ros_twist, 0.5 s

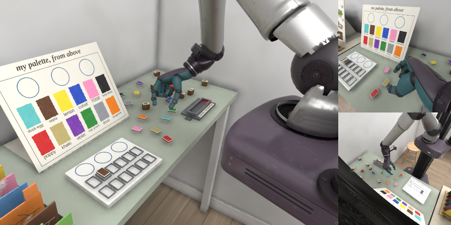R 481 -12 95, -26 51 -82, 90 43 -3, 26, tips 15 18 124, 15 75 125, 7 43 74, -10 40 66, -22 39 60. Base. Camera -51 503 496, 60 -62 -50, -69 -72 6

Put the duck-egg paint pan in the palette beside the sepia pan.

twist: {linear: {x: 0.036, y: -0.066, z: -0.099}, angular: {x: -0.01, y: -0.05, z: 0.10}}
gripper: {position: 0.026}
thumb: {thumb_x: 0.000, thumb_y: 0.000, thumb_z: 0.000}
index: {index_x: 0.000, index_y: 0.000, index_z: 0.000}
middle: {middle_x: 0.000, middle_y: 0.000, middle_z: 0.000}
ring: {ring_x: 0.000, ring_y: 0.000, ring_z: 0.000}
little: {little_x: 0.000, little_y: 0.000, little_z: 0.000}
cmd_vel: {linear: {x: 0.000, y: 0.000}, angular: {z: 0.000}}
